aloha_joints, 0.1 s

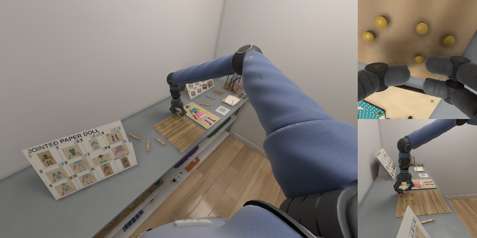R joints 97 23 -121 79 -65 1 101, 922 -201 20, 12 -12 -98, 71 71 0, 16, tips 0 -20 158, 15 18 160, -15 18 160. Torso joints 715. Base. Camera 138 -24 731, 70 -16 -69, -22 -97 0
[1.686, 0.405, -2.113, 1.371, -1.137, 0.020, 1.762, 0.10, 0.000, -0.020, 0.158, 0.015, 0.018, 0.160, -0.015, 0.018, 0.160, 0.715, 0.000, 0.000, 0.000]

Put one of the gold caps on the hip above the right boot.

[1.676, 0.404, -2.113, 1.364, -1.131, 0.014, 1.759, 0.10, 0.000, -0.020, 0.159, 0.015, 0.018, 0.160, -0.015, 0.018, 0.160, 0.715, 0.000, 0.000, 0.000]
